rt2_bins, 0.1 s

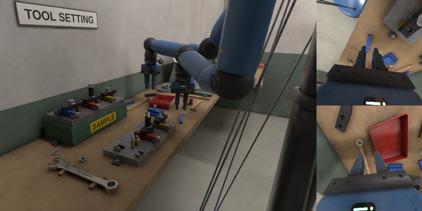R 578 -271 91, -1 0 -100, -100 4 1, 33. L 331 -92 76, 9 -18 -98, 91 41 0, 22. Base. Camera 46 719 375, 41 -85 -33, -90 -44 3

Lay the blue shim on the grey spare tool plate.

0 132 122 120 128 128 130 165 128 127 124 128 128 128 195 128 128 128
